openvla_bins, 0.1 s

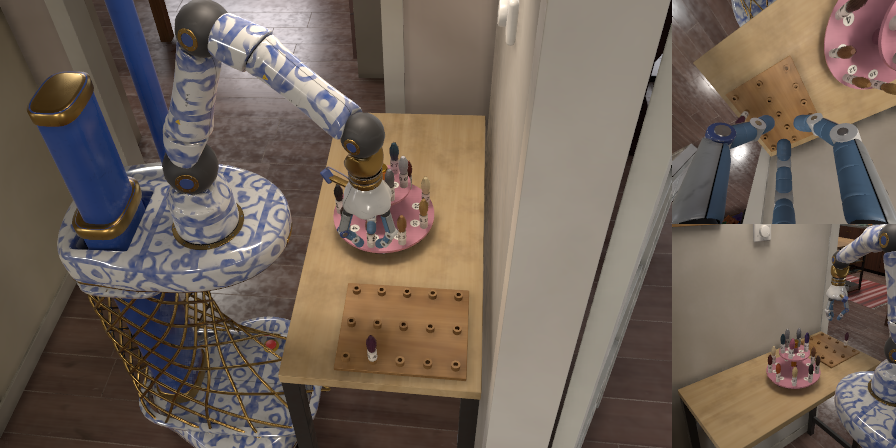R 65 24 1380, 8 68 73, 92 -34 21, 27, tips 0 -21 146, 18 11 146, -18 11 147. Base. Camera 2070, -9 -68 -73

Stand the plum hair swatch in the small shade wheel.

128 144 120 128 128 127 48 128 128 128 128 128 128 128 128 128 128 128 128
